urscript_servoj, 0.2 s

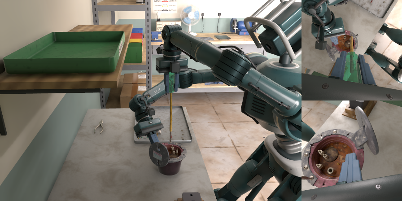R joints 81 15 -91 61 -50 74 -92, 495 39 100, -36 62 -69, 80 59 10, 0. L joints 122 6 -95 73 -59 97 -10, 441 -26 331, 0 -1 -100, -98 -21 1, 23. Torso joints 352. Base. Camera 568 956 703, -4 -92 -39, -100 5 -1
servoj([1.4181, 0.2639, -1.5832, 1.0582, -0.8677, 1.2961, -1.6072]) # right
rq_move(255) # right
servoj([2.1250, 0.1093, -1.6634, 1.2787, -1.0249, 1.6973, -0.1779]) # left
rq_move(201) # left
set_torso([0.352])
set_base([0.000, 0.000, 0.0000])

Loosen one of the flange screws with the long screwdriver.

servoj([1.4159, 0.2581, -1.5888, 1.0483, -0.8714, 1.2998, -1.6050]) # right
servoj([2.1722, 0.0992, -1.7648, 1.2741, -0.9426, 1.6378, 0.2944]) # left
rq_move(254) # left
set_torso([0.350])
